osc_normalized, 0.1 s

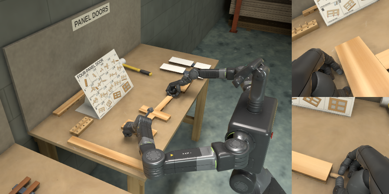R 553 -393 2, 5 48 -88, 100 -9 0, 0, tips 18 36 106, 19 53 108, 7 44 67, -10 42 60, -21 41 54. L 583 68 16, -2 -31 -95, -100 7 0, 17, tips 16 -24 124, 15 -69 125, 6 -43 75, -10 -40 66, -21 -39 60. Base. Camera -15 1115 1100, 37 -74 -57, -89 -46 1

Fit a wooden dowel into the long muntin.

[0.006, 0.006, 0.000, 0.000, 0.000, 0.000, 0.99, 0.000, 0.000, 0.000, 0.000, 0.000, 0.000, 0.000, 0.000, 0.000, 0.000, 0.000, 0.000, 0.000, 0.000, 0.000, 0.000, 0.000, 0.000, 0.000, 0.000, 0.000, 0.65, 0.000, 0.000, 0.000, 0.000, 0.000, 0.000, 0.000, 0.000, 0.000, 0.000, 0.000, 0.000, 0.000, 0.000, 0.000, 0.000, 0.000, 0.000]
